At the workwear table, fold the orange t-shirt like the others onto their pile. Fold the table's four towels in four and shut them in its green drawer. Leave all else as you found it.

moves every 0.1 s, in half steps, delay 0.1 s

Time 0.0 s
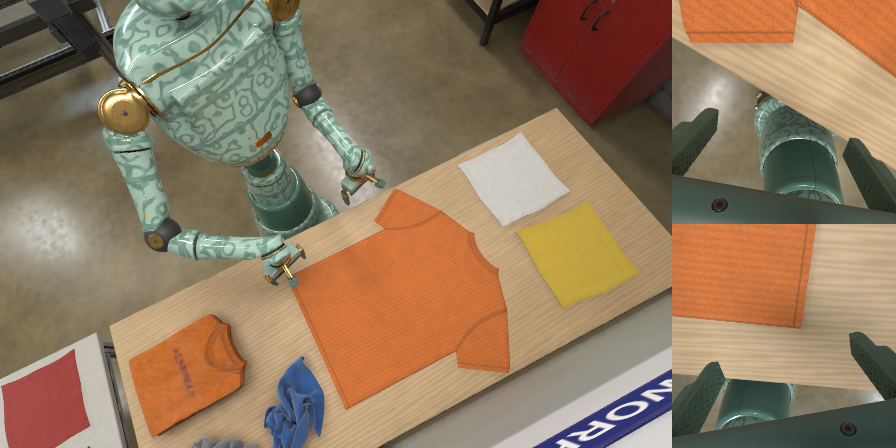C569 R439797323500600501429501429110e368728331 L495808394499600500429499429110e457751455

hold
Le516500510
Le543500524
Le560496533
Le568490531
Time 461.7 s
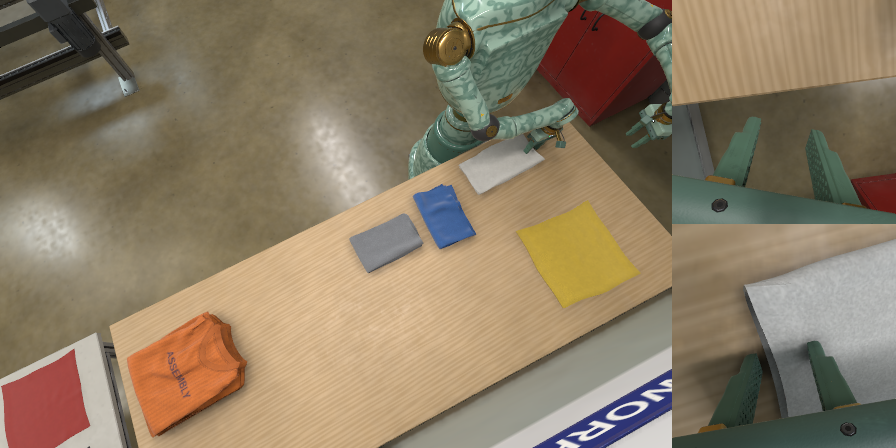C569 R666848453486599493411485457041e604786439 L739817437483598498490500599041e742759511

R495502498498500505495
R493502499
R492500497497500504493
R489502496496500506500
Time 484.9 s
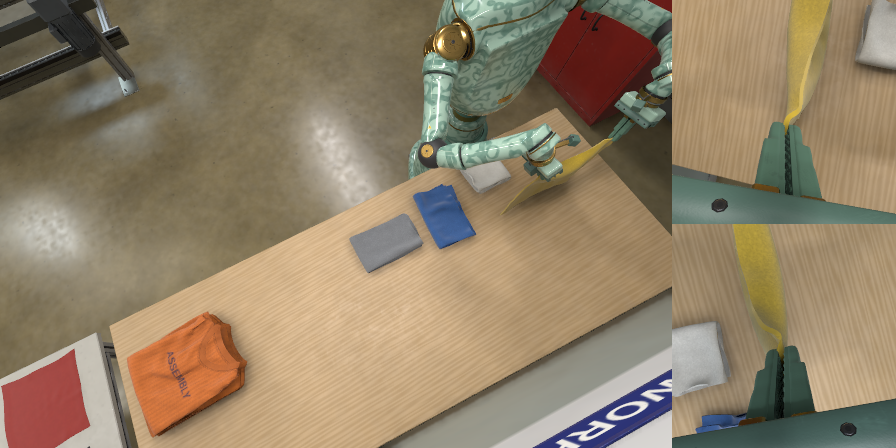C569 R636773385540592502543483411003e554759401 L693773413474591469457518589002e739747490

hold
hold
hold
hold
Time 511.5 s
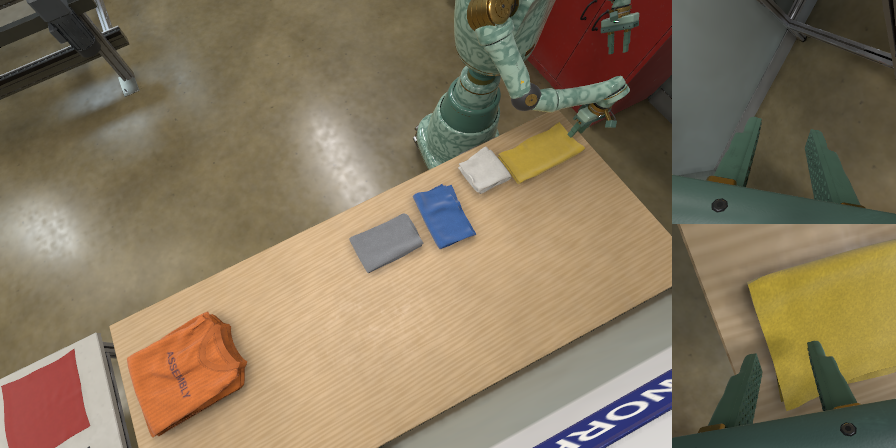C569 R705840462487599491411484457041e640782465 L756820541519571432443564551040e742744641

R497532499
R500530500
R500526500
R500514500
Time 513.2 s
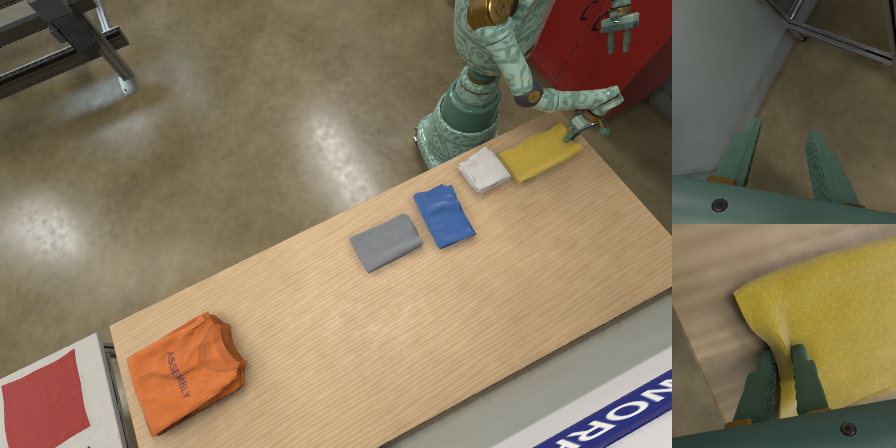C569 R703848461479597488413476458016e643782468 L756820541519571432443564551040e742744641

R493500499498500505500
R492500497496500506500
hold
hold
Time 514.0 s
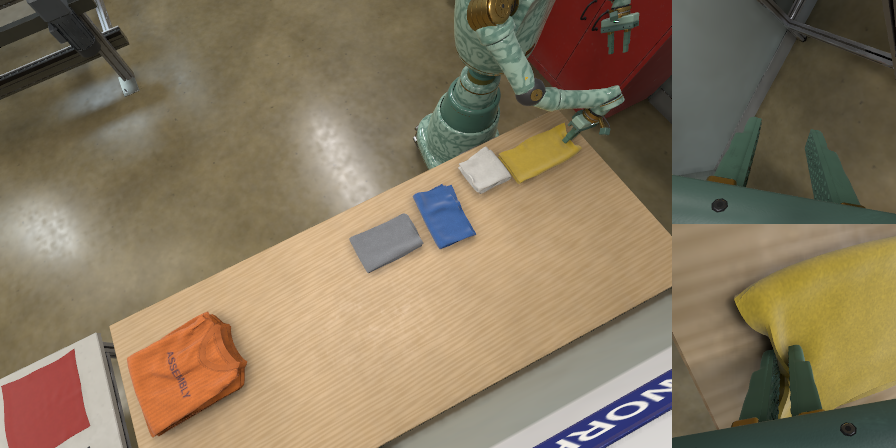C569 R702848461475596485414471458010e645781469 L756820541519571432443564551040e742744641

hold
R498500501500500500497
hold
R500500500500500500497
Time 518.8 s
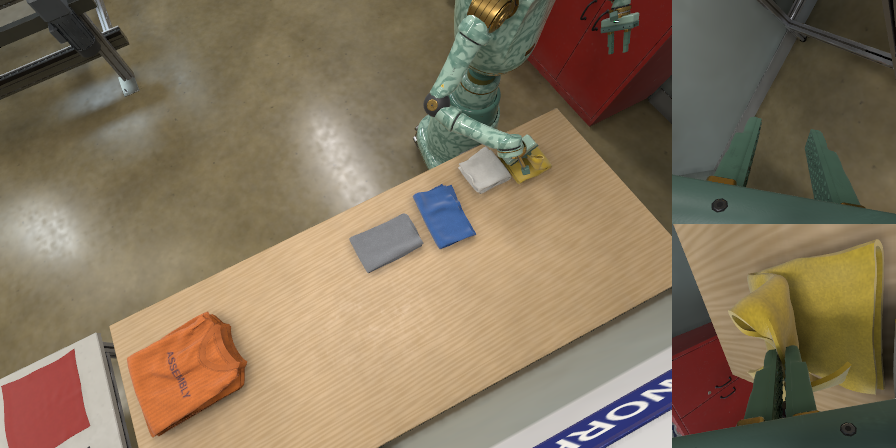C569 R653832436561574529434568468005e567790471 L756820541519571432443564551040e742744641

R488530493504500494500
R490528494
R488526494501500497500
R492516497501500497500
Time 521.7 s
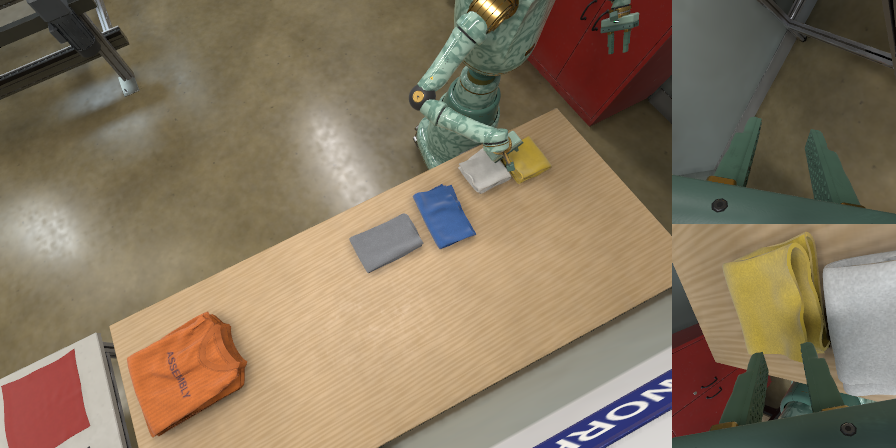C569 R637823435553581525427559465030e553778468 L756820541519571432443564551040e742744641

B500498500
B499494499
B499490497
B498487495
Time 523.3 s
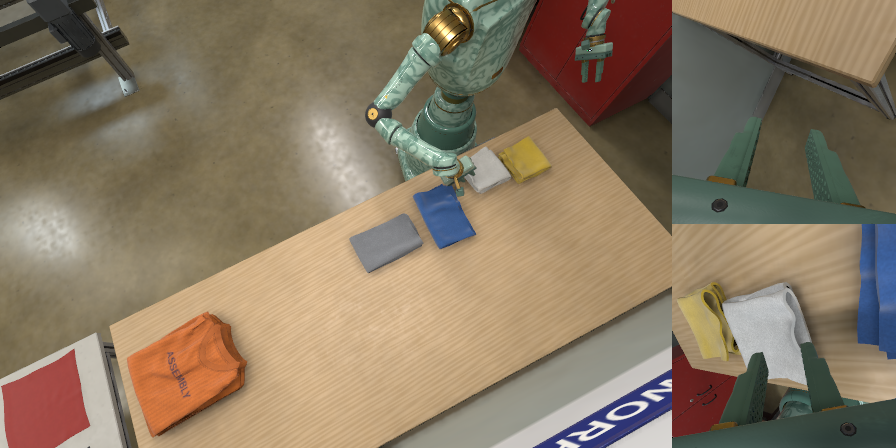C569 R590823410555581520424559472030e506778450 L719820503512571430449564557040e713744602

B493448483
B492448483
B492446482
B492446482
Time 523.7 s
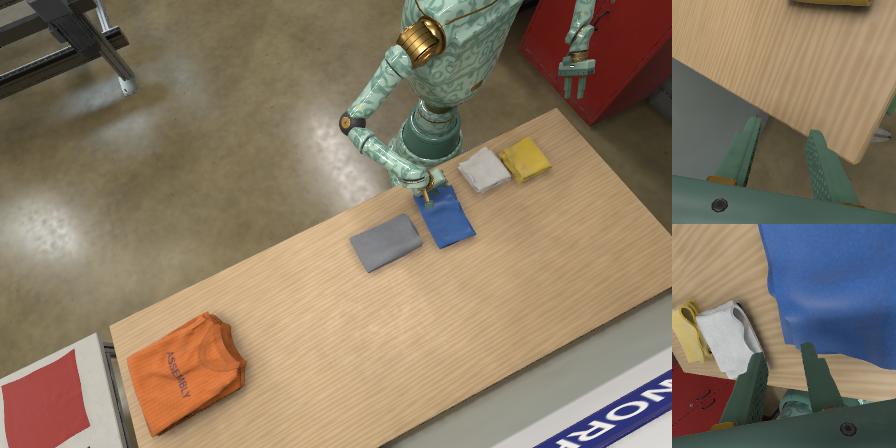C569 R564823399556581518423559476030e483778443 L698820485508571430452564559040e696744584

B492446483
B492446483
B492446482
B493446482
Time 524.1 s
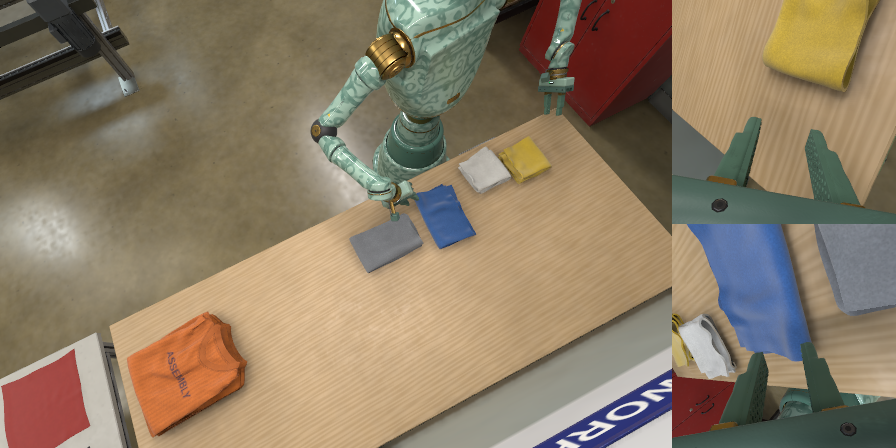C569 R537823389557581514422559480030e458778437 L675820468505571430455564562040e679744566

B493447483
B492449483
B492450483
B493453485
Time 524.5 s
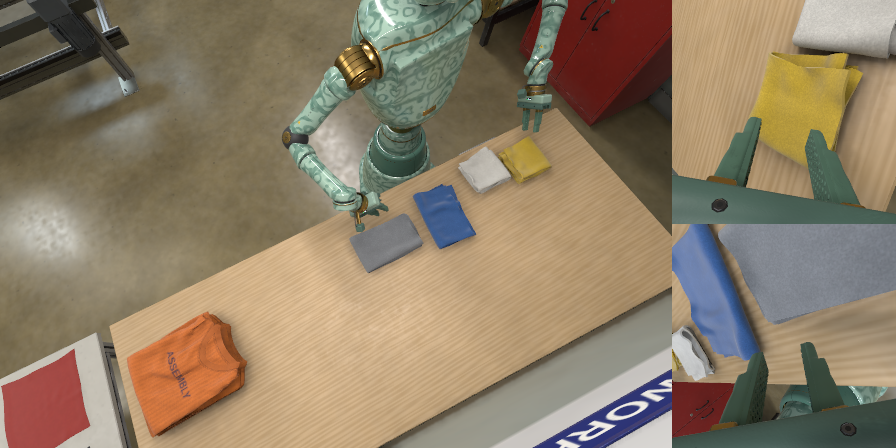C569 R509823380558581511421559484030e434778433 L651820452501571429458564564040e661744550

B494454485
B494456486
B494459487
B495463488
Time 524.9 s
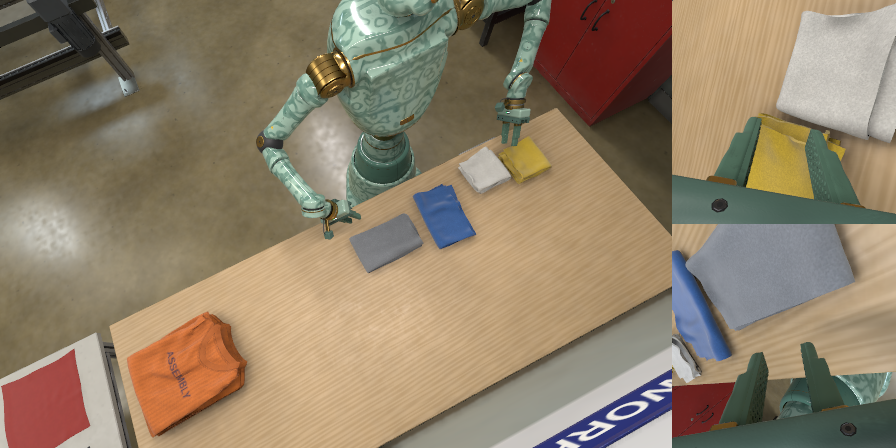C569 R486823374558581509420559488030e413778430 L631820439498571429461564566040e645744537

B495465488
B496468489
B496472491
B496475492
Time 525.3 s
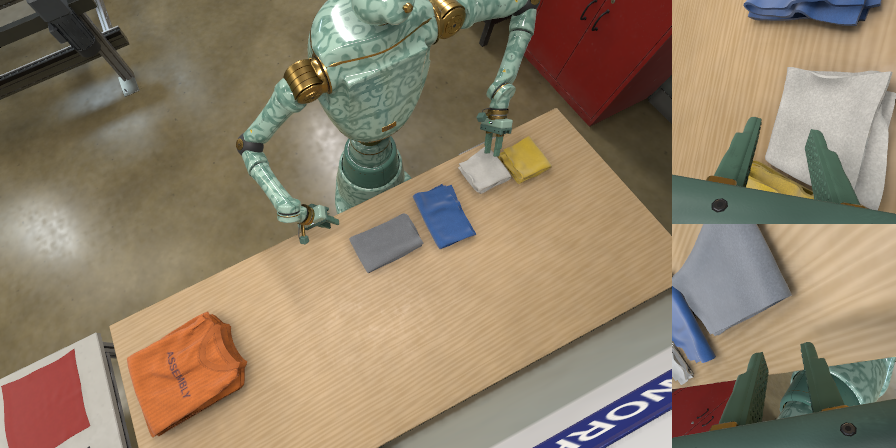C569 R468823370559581507420559490030e398778428 L615820430496571430464565567040e634744528

B497478493
B498483494
B499487496
B499490497
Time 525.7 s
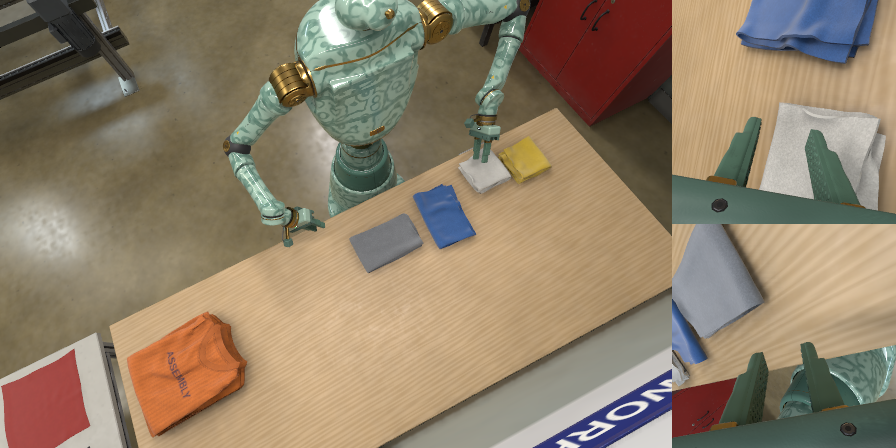C569 R457823368559581506420559492030e390778427 L606820425494571430465565568040e627744523

B499494498
hold
hold
hold
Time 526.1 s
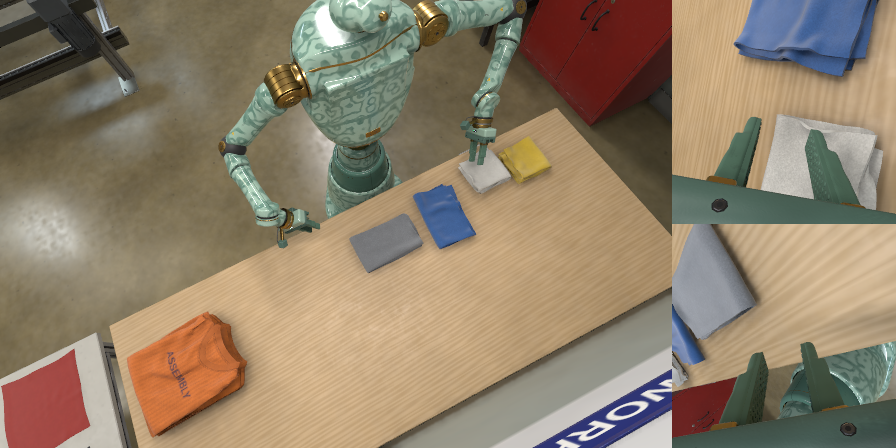C569 R455823367559581505420559492030e388778427 L603820424494571430465565568040e626744522

hold
hold
R500502500e488486493 L500502500
R500514500e462454472 L500516500e502514499
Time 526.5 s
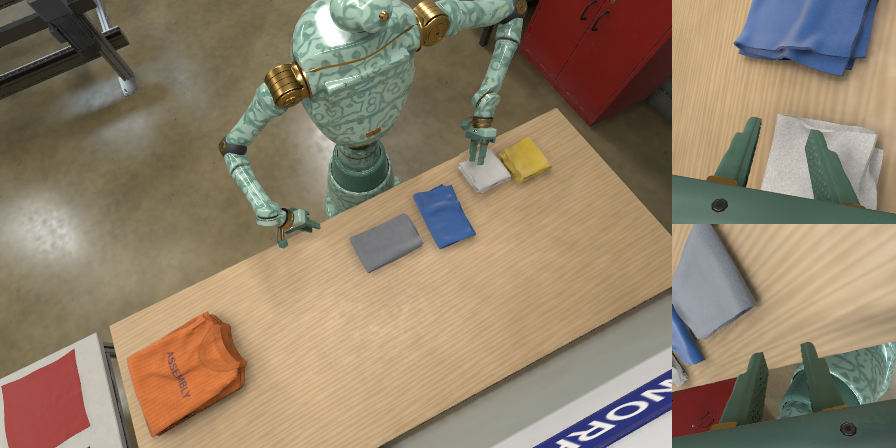C569 R455823367559581505420559492030e387777427 L604820424494571430465564568040e626745522

R500532500e450438455 L500532500e503528496
R498542501e459444451 L500542500e503536496
R498540501e470454452 L500540500e503536496
R500528500e481458456 L500528500e504528498
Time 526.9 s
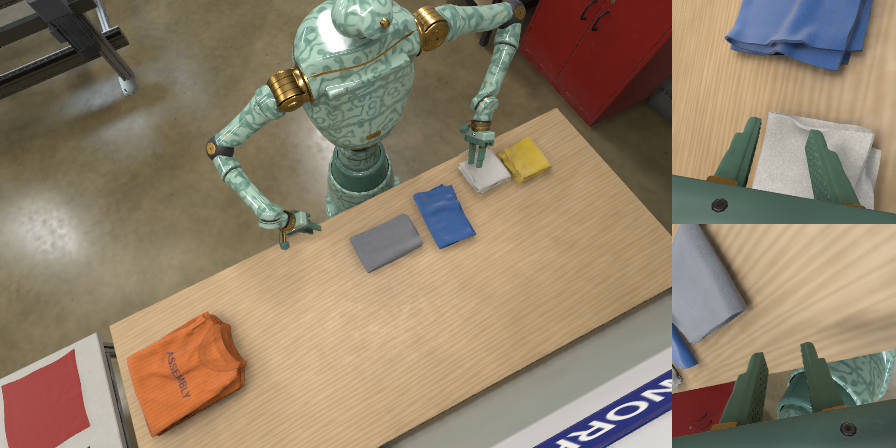C569 R455831367558581506419558492030e378766417 L604828424494571430465564568040e626752522

R500512500e489454463
Re495468480
hold
R498500501
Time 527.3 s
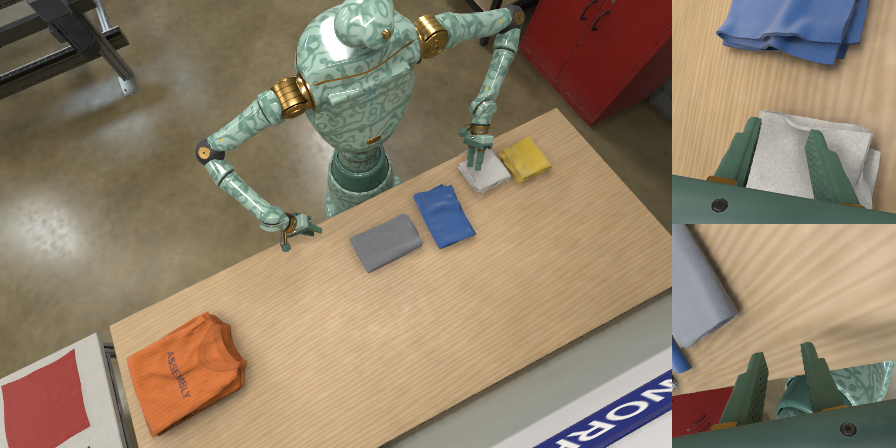C569 R455833367558581505419559492030e377759412 L604830424494571430465564568040e627753522

hold
R502500499500498500506 L500500504
R509496491499492503500 L507500532500496496500
R520490481498484505506 L513502565497492490503
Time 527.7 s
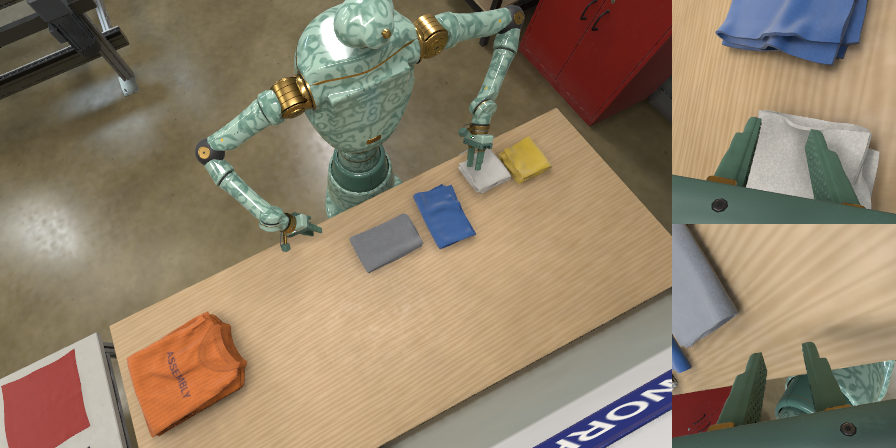C569 R455833367558581506419559491036e378761411 L604830425494571430465565568040e627751523

R526488476498478505500 L514502580496492487500
R528488475499476507506 L513502582496494487500
R527488474497476508500 L514500584497492488500
R527488474497478508507 L516498583495492489500
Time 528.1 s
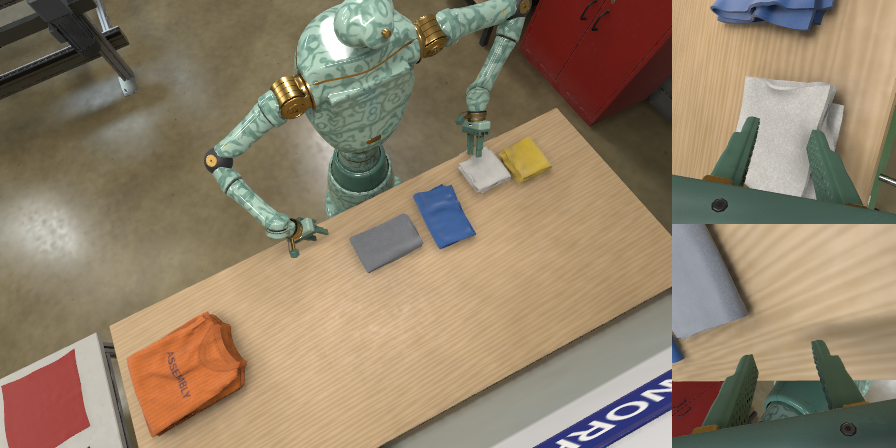C569 R461831362553584514419555477048e385769405 L607831443505569428468569565043e628735522

R527488474499478507500 L516498583495492489500
R530488474499478507500 L517502585496492487503
R535490476497484508500 L519518580496490487500
R546492480495494509500 L521538570494488487500
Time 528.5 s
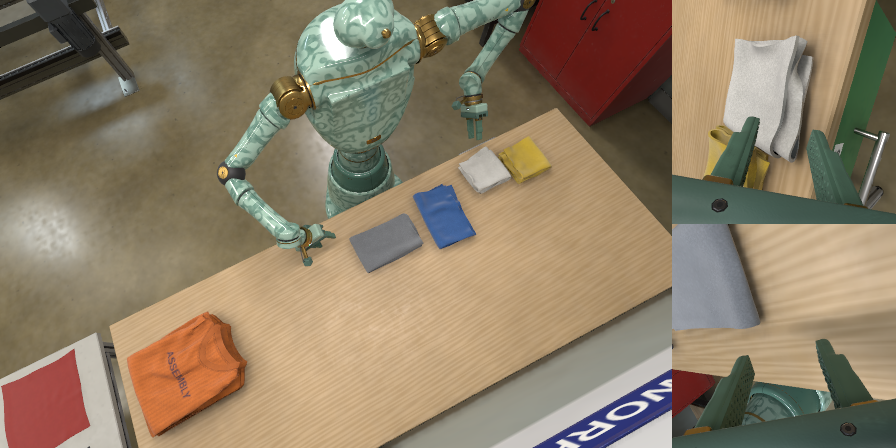C569 R467828356545587521422550463055e395775396 L610831461515566427471574561046e628731522

R549494483495500509500 L521548566492490488500
R550496485495500507500 L521550566491490486500
R549496483495500507500 L520550564491490486500
R549496483495500509500 L519550562492490488500
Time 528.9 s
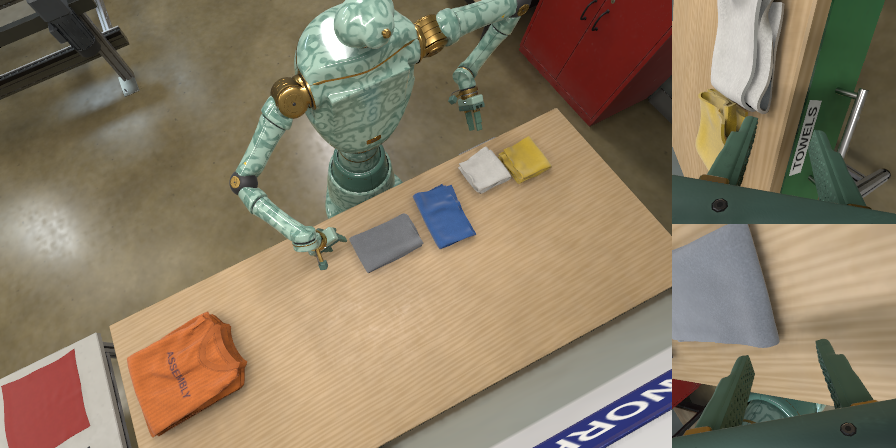C569 R478827352540590519419544460055e405778390 L615841475527559424474580554046e626743527

R545496487497500508500 L515552546496492491500
R538498491496500506500 L512556521497494493500
R532498493495500504500 L510560506496496495500
R532500493497500504500 L510558502496496495500
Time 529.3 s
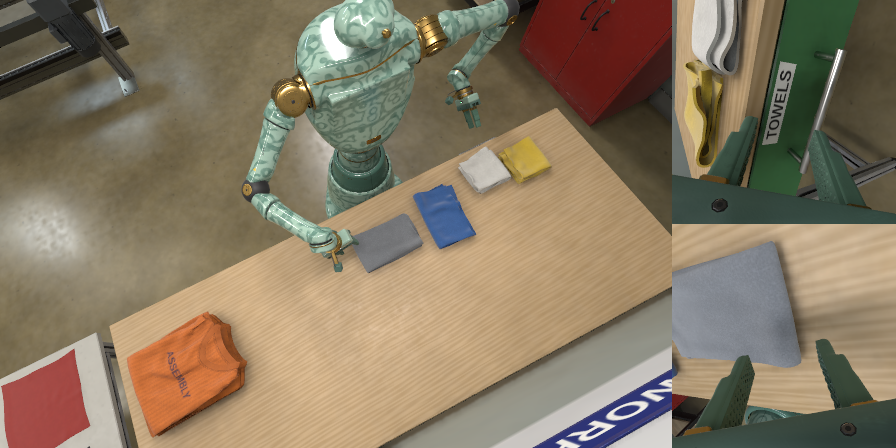C569 R488827349534592517417538459055e413780385 L618853483534554423477584549046e621757531

R532500493498502505500 L511558504496496495500
R530498494496500506500 L509558505496498497500
R521498497 L506540504499498498500
R509500500
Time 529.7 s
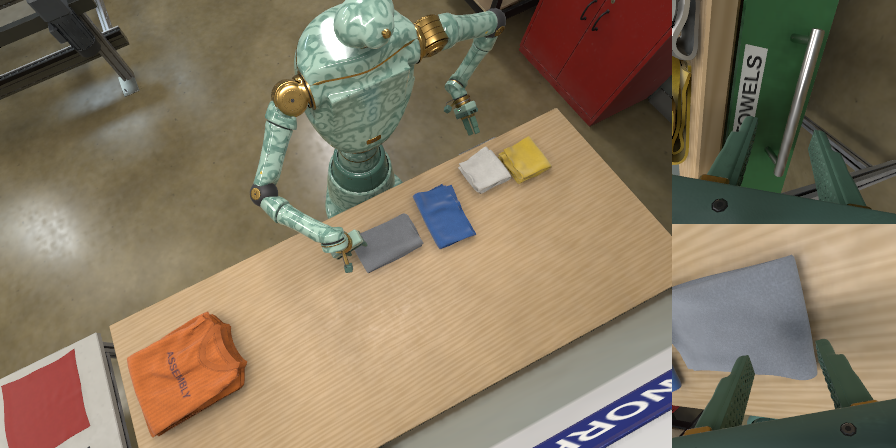C569 R494827348531594515416534459055e419780382 L620866484537550422478587545046e616768533

hold
hold
L508510485
L516522468
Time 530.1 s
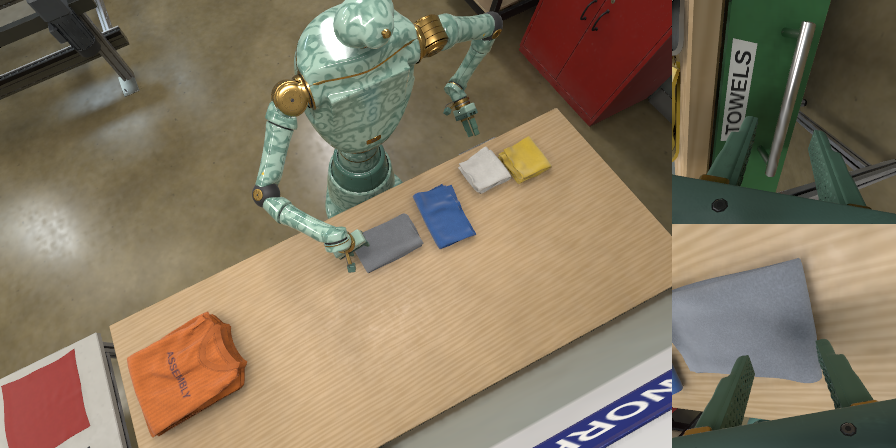C569 R495827348531594515416534459055e420780382 L620867484538551422478586545046e615769533

L518526463
L518524463
L518524463
L517522465
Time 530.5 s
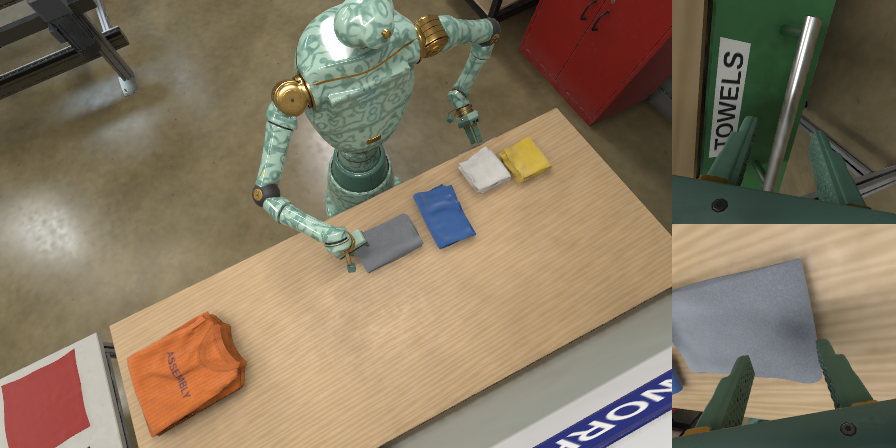C569 R495827348531594515416534459055e420780382 L624872475538550422478586545046e614774530

L510514480500500500500
hold
hold
hold
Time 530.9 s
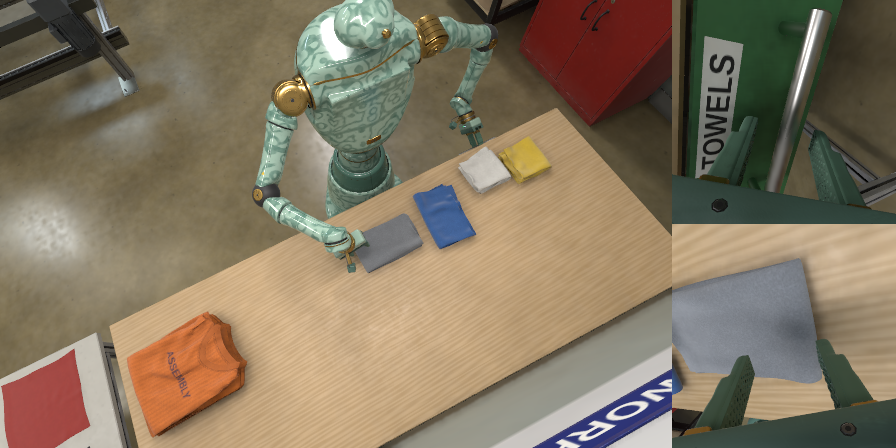C569 R495827348531594515416534459055e420780382 L626875471538550422478587545046e613776529

L500498500500500500488
hold
hold
hold
L498500501500500500488
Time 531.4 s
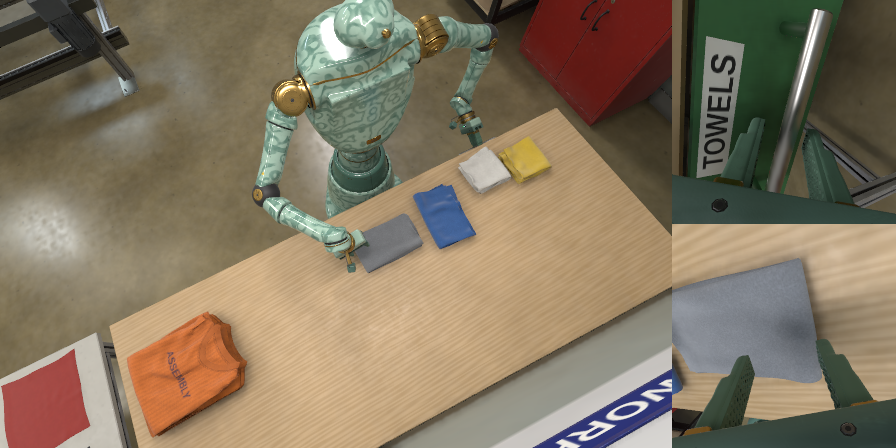C569 R495827348531594515416534459055e420780382 L626875471538550422478587545034e613776529

hold
L500500500
hold
L500500500500500500489
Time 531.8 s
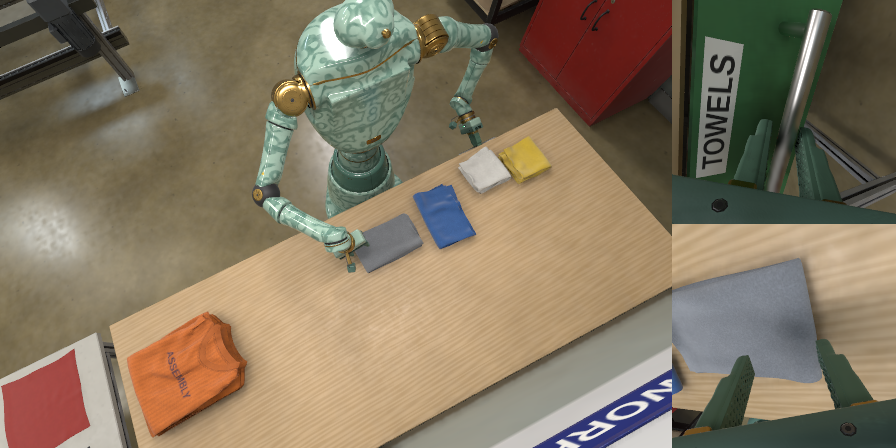C569 R495827348531594515416534459055e420780382 L626875471538550422478586545022e613776529

hold
hold
hold
L500498500500500500493
L500498500500500500493
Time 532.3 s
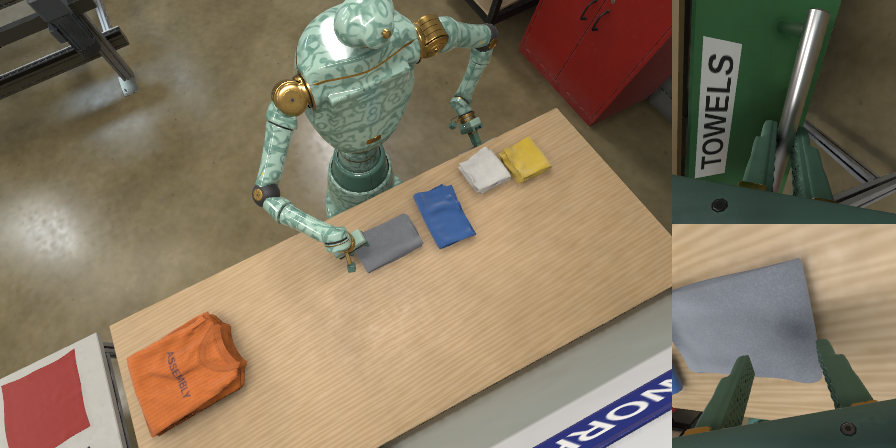C569 R495827348531594515416534459055e420780382 L626875472538550422478586545014e613776529

L500498500500500500493
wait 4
L499498498
hold
hold
L495498507
L492498515
L487498524
L486498527
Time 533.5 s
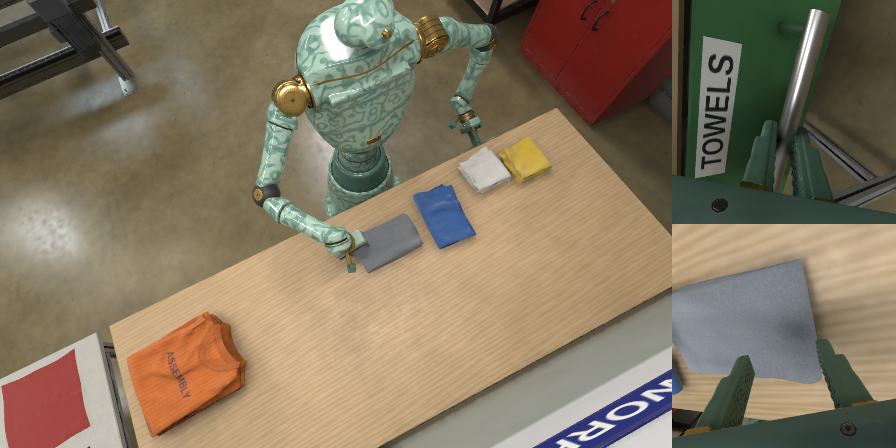C569 R495827348531594515416534459055e420780382 L625875473538550422478586545014e613776529

R498498501 L484498528
L487498524
L490498516
hold
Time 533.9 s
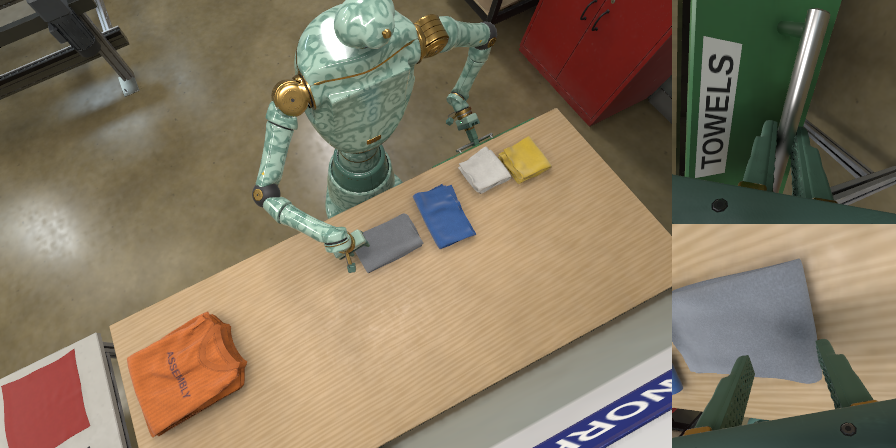C569 R495827348531594515416534459055e420780382 L623875477538550422478587545014e612776531

hold
L488498521
L481498538
L476498547
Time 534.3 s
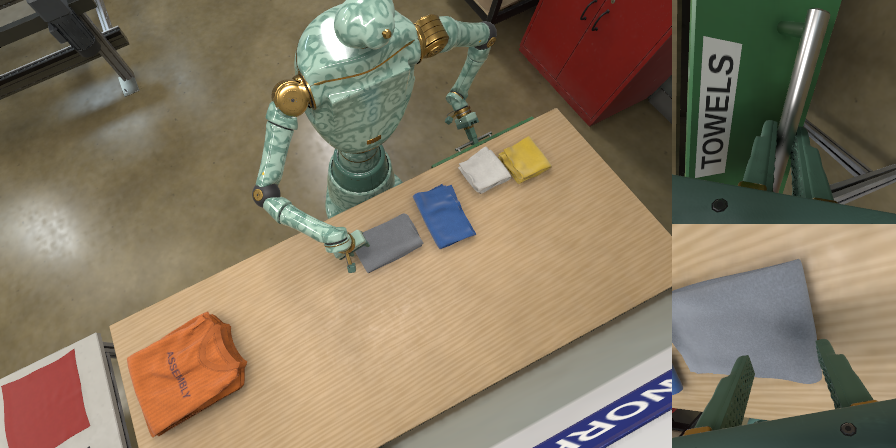C569 R495827348531594515416534459055e420780382 L622875481538550422478587545014e612776532

L477498544
L479498544
L479498544
L477498544
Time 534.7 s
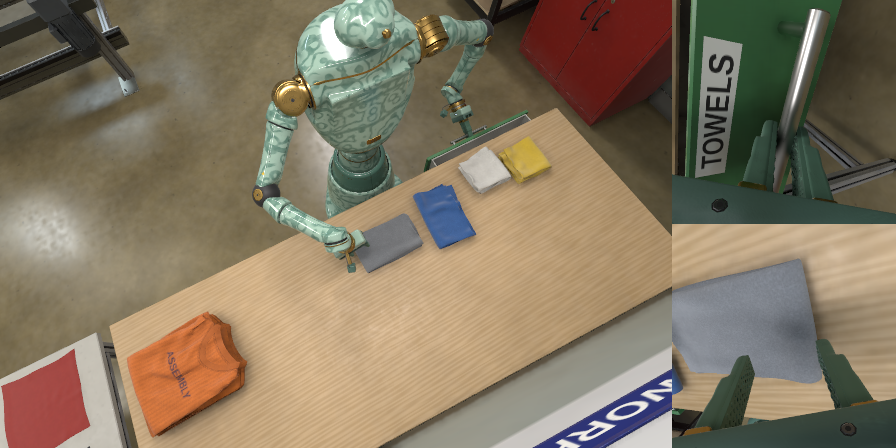C569 R495827348531594515416534459055e420780382 L617875490538550422478587545014e609776535

L477498544
L478498542
L478498542
L478498542
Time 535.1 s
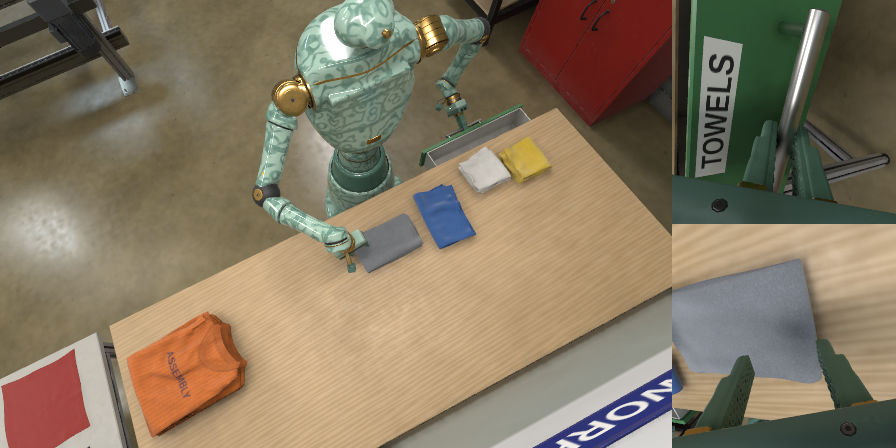C569 R495827348531594515416534459055e420780382 L613875498538550422478587545014e607776538

L479498544
L479498544
L479498544
L479498544
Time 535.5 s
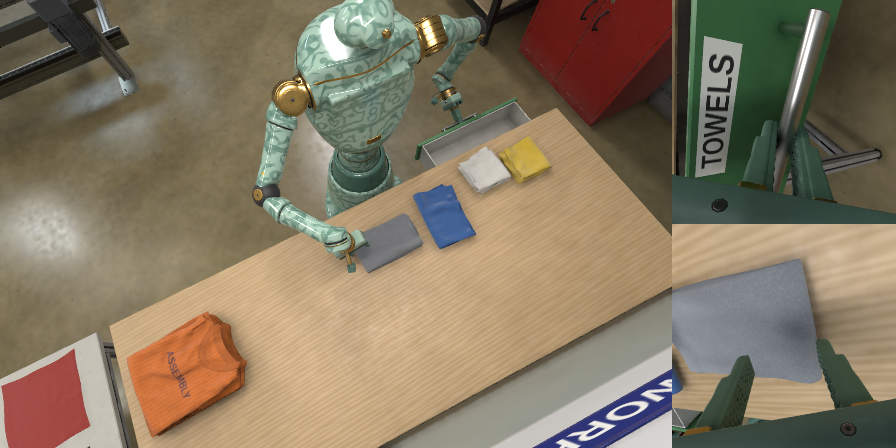C569 R495827348531594515416534459055e420780382 L609875507538550422478587545014e603777541

L479498544
L479498544
L479500544
L479500544
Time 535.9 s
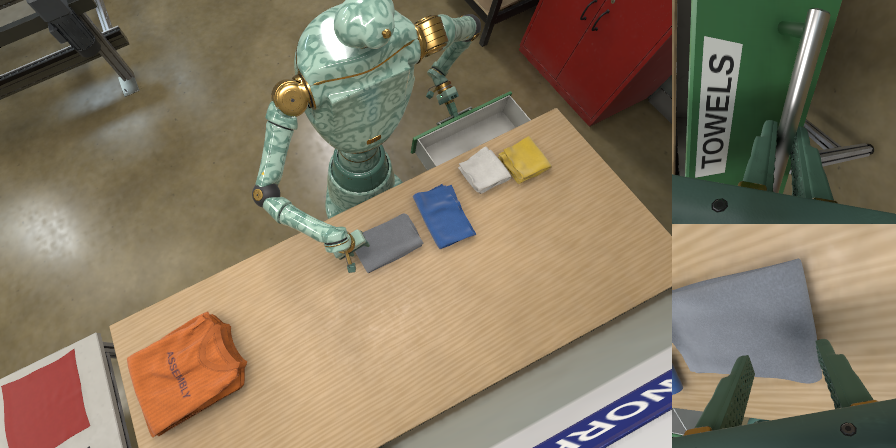C569 R495827348531594515416534459055e420780382 L605875515538550422479587545014e599778544

L480500541
L486500527e492504502
hold
hold
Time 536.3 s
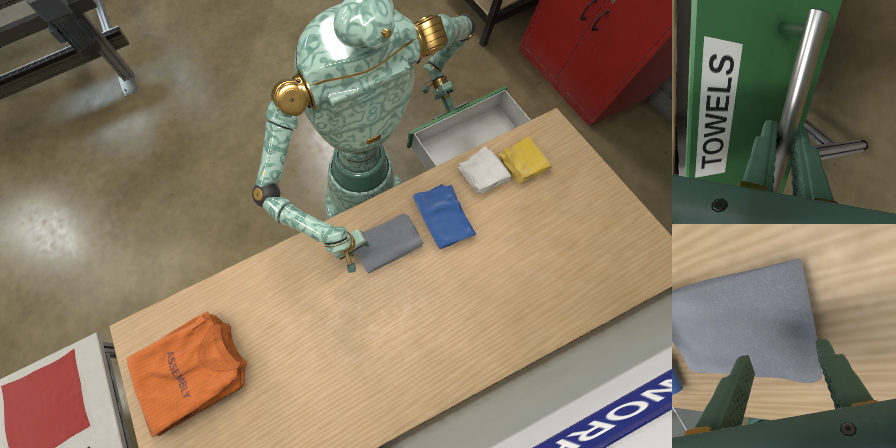C569 R495827348531594515416534459055e420780383 L602875521538550422479587545014e597779545

hold
L489500519
L482500536
L484500532
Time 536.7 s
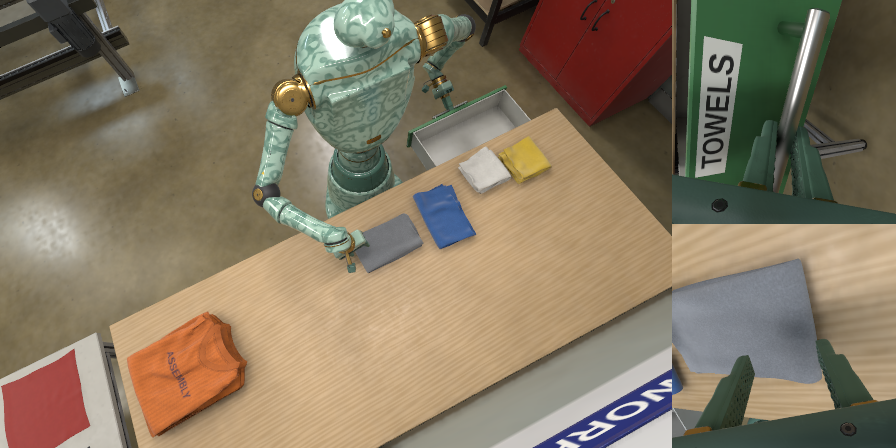C569 R495827348531594515416534459055e420780383 L601875524538550422479587545014e595780546

hold
hold
hold
hold
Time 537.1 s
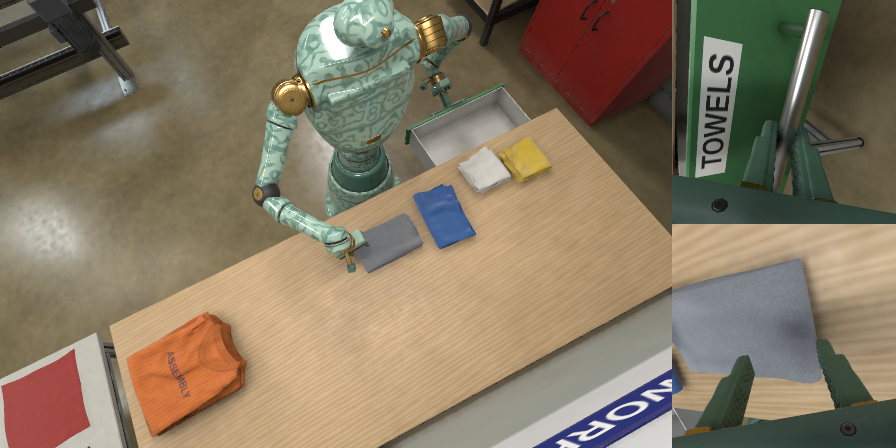C569 R495827348531594515416534459055e420780383 L600875526538550422479587545014e594780546

hold
L499500503
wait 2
L488502521
L481500538
L483500533
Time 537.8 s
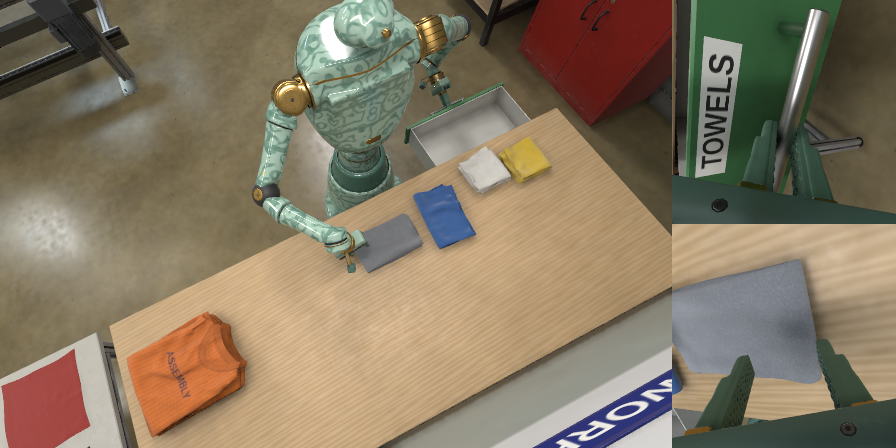C569 R495827348531594515416534459055e420780383 L598875529538550422479587545014e592781548

hold
hold
hold
L490502520
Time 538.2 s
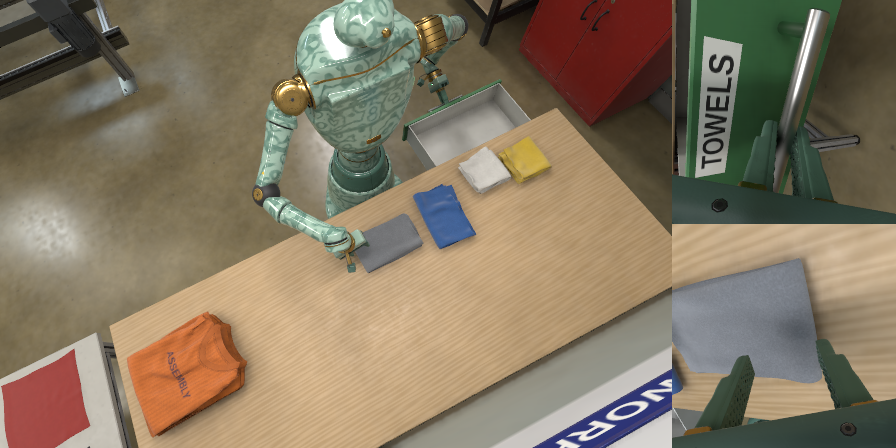C569 R495827348531594515416534459055e420780383 L598875531538550422479587545014e591781548

L482500537
L484500532
hold
L497500504
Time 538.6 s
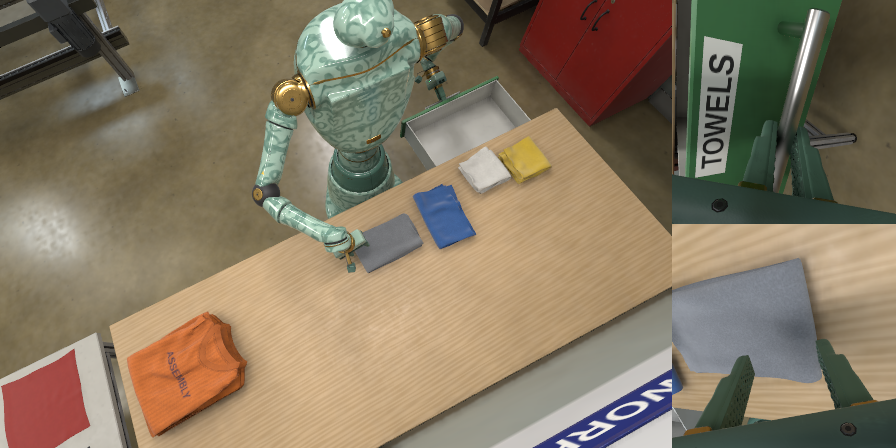C569 R495827348531594515416534459055e420780383 L595875535538550422479587545014e587782549

hold
L496500506
L490502520
L484502532
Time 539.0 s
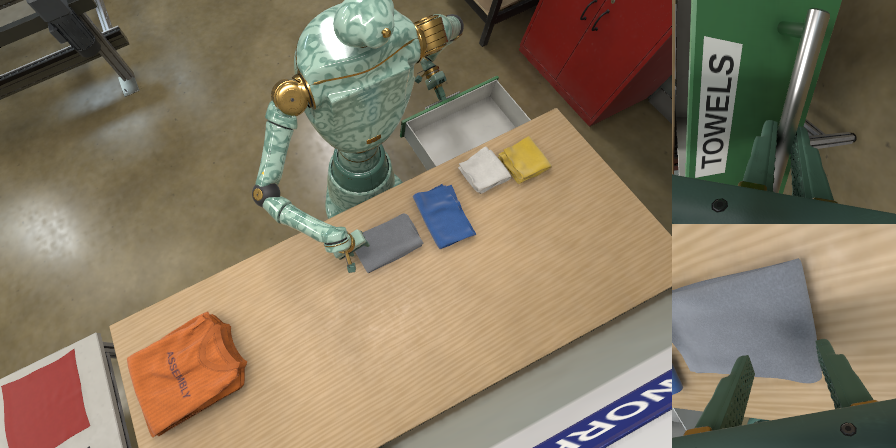C569 R495827348531594515416534459055e420780383 L595875537538550422479587545014e586783550

L486502527
hold
hold
hold
